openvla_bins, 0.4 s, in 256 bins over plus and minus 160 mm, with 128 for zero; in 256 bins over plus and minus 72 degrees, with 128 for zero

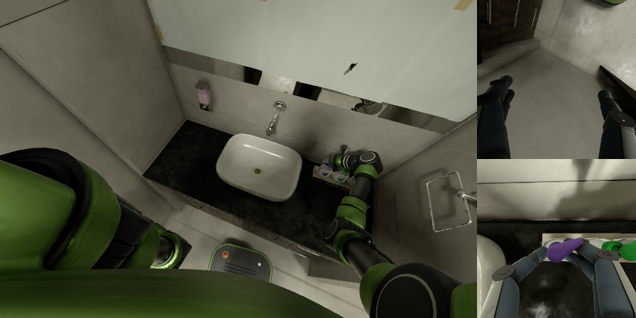R 489 28 930, 13 13 98, 95 26 -16, 22, tips 0 -21 145, 12 19 146, -12 19 146. L -551 291 800, -17 42 89, -5 90 -43, 126, tips 0 75 145, 12 -74 147, -12 -74 146. Base. Camera 955, 0 -52 -85

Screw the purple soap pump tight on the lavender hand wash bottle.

128 129 130 128 151 165 15 128 128 128 128 126 128 128 128 128 128 128 128 128 128 128 255 128 128 128 128 128 128 128 128 128 128 128 128
